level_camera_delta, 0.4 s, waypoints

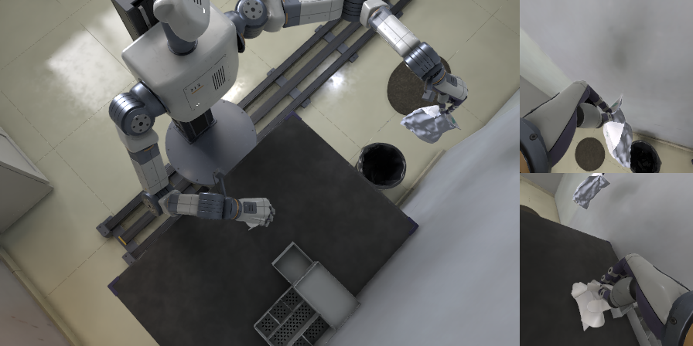R 14 1217 183, 25 97 -6, 97 -24 7, 0, tips 15 35 124, 22 51 125, 4 49 126, -13 48 122, -27 49 110. L 564 1092 472, 16 95 -25, -97 20 11, 0, tips 14 -40 125, 16 -53 126, 6 -45 63, -10 -43 56, -22 -42 51. Base. Camera 2080, 0 97 25, 100 0 0

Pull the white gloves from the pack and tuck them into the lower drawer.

R500500500500500500500t502516494i498491496m500494497r500500500l500500500 L500500500500500500500t503478492i504521491m500500501r500500500l501501501 B500500500
